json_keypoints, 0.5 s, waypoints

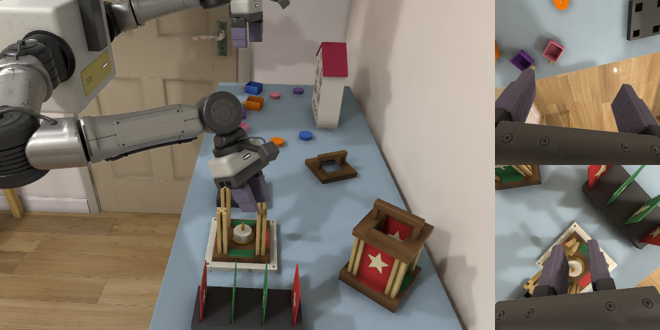R 565 -509 171, 40 -29 -87, -58 -81 0, 26. L 529 0 322, 6 -13 -99, -36 -93 10, 94. Base. Camera 571 -1062 617, -3 83 -55, 100 5 1
{"right": {"points": [516.6, -474.8, 275.9, 578.0, -490.4, 171.4, 551.1, -527.8, 171.3]}, "left": {"points": [521.5, 15.5, 441.0, 508.1, -53.3, 328.1, 549.4, 52.4, 316.4]}, "base": [0.0, 0.0, 0.000]}

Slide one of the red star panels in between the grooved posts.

{"right": {"points": [601.6, -549.9, 270.2, 645.0, -598.2, 166.7, 602.0, -614.6, 166.6]}, "left": {"points": [521.6, 15.3, 441.3, 508.2, -53.5, 328.5, 549.5, 52.2, 316.8]}, "base": [-0.1, 0.0, 0.000]}
